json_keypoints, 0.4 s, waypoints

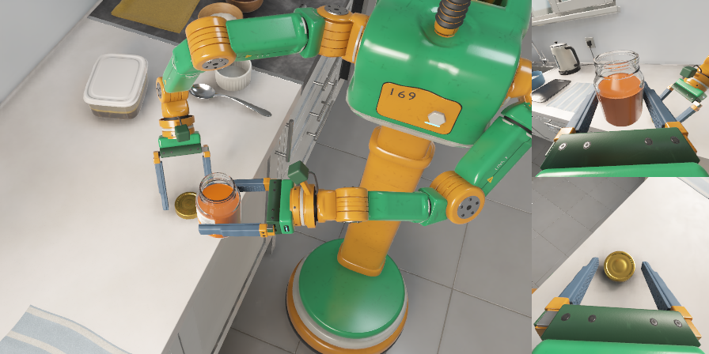R 318 -373 20, 55 36 -75, 55 -84 1, 80. L 417 -264 207, 31 -94 -16, -95 -32 -1, 70. Camera 832 -18 972, -54 -20 -82, -38 92 3
{"right": {"points": [251.6, -415.2, 110.8, 290.6, -330.7, 20.1, 345.2, -414.5, 20.7]}, "left": {"points": [379.5, -152.0, 227.0, 374.7, -278.4, 206.8, 459.7, -250.0, 207.7]}}

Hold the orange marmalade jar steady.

{"right": {"points": [250.6, -415.4, 104.4, 289.7, -331.0, 13.6, 344.2, -414.8, 14.2]}, "left": {"points": [379.3, -151.7, 227.8, 379.2, -276.5, 207.8, 454.8, -251.3, 208.6]}}
